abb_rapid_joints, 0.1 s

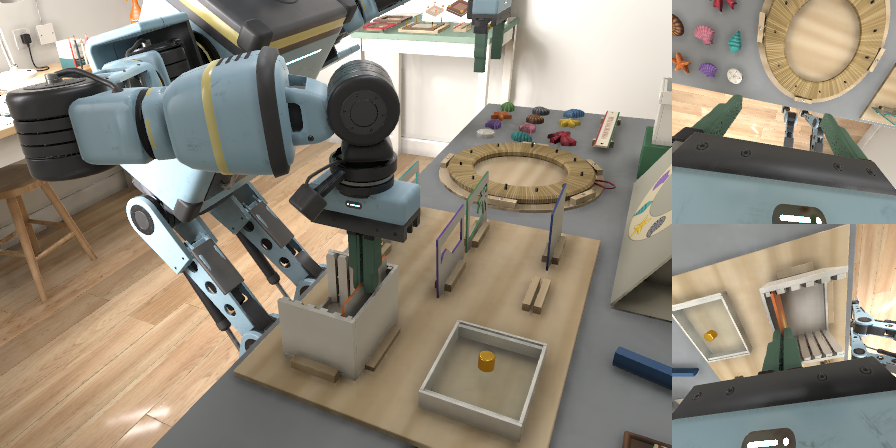R joints 136 65 -98 95 -84 94 -61, 520 -417 108, 0 0 -100, -100 0 0, 2. L joints 150 51 -97 109 -69 98 -122, 469 249 211, 0 0 -100, 0 -100 0, 110. Torso joints 328. Base. Camera 764 -897 474, -44 76 -48, 88 48 -5
T_ROB_R: MoveAbsJ [135.8,65.4,-98.4,95.1,-83.9,93.5,-60.8], vmax, fine, tool0;
T_ROB_R: g_MoveTo 2.2;
T_ROB_L: MoveAbsJ [150.0,50.9,-97.1,108.5,-68.9,98.1,-121.9], vmax, fine, tool0;
T_ROB_L: g_MoveTo 110.0;
Set_torso [328.1];
Set_base [0.0,0.0,0.0];

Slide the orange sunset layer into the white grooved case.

T_ROB_R: MoveAbsJ [135.8,65.4,-98.4,95.1,-84.0,93.5,-60.7], vmax, fine, tool0;
T_ROB_R: g_MoveTo 16.7;
